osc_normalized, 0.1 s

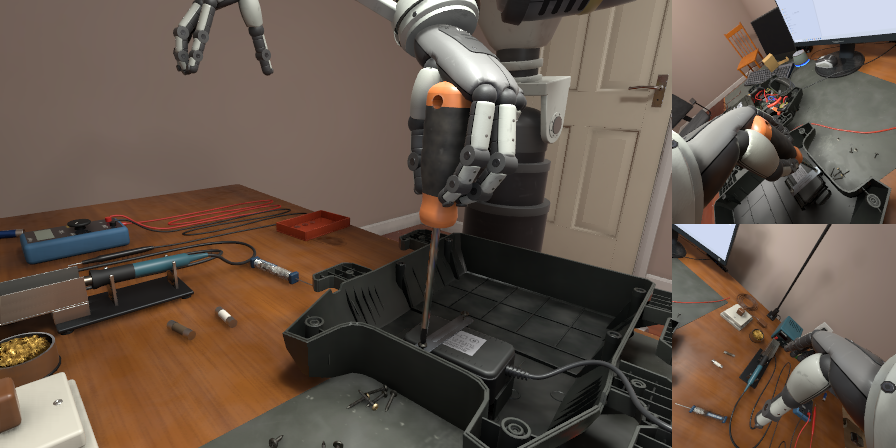R 591 -70 280, 0 0 -100, 100 0 0, 81, tips 13 -10 103, 18 89 104, 3 90 105, -11 90 102, -24 88 86. L 588 244 187, 15 -8 -98, -8 -99 7, 19, tips 12 -23 104, 20 -54 104, 6 -56 104, -9 -36 47, -18 -35 43. Camera 836 427 254, -61 -73 -30, -77 64 1

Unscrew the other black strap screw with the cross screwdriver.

[0.000, -0.001, 0.000, 0.000, 0.000, 0.000, -1.00, 0.000, 0.000, 0.000, 0.000, 0.000, 0.000, 0.000, 0.000, 0.000, 0.000, 0.000, 0.000, 0.000, 0.000, 0.000, 0.000, -0.005, 0.000, 0.000, 0.000, 0.000, 0.88, 0.000, 0.000, 0.000, 0.000, 0.000, 0.000, 0.000, 0.000, 0.000, 0.000, 0.000, 0.000, 0.000, 0.000, 0.000]
